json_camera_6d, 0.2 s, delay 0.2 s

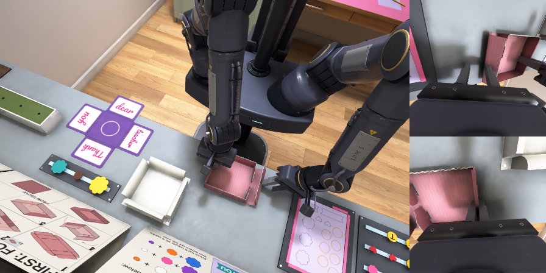R 27 96 796, -10 51 86, -93 -35 10, 6. L 211 158 760, -50 29 81, -79 -54 -29, 35. Base. Camera 745, 9 -51 -86
{"right": {"position": [0.027, 0.096, 0.796], "rotation": [-0.354, 0.788, -0.504, -0.930, -0.352, 0.102], "gripper": 0.006}, "left": {"position": [0.211, 0.158, 0.760], "rotation": [-0.355, 0.788, -0.504, -0.788, -0.542, -0.293], "gripper": 0.035}, "base": [0.000, 0.000, 0.000]}

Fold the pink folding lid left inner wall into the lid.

{"right": {"position": [0.028, 0.098, 0.798], "rotation": [-0.352, 0.786, -0.509, -0.931, -0.348, 0.108], "gripper": 0.000}, "left": {"position": [0.180, 0.143, 0.759], "rotation": [-0.353, 0.789, -0.503, -0.653, -0.593, -0.471], "gripper": 0.035}, "base": [0.000, 0.000, 0.000]}
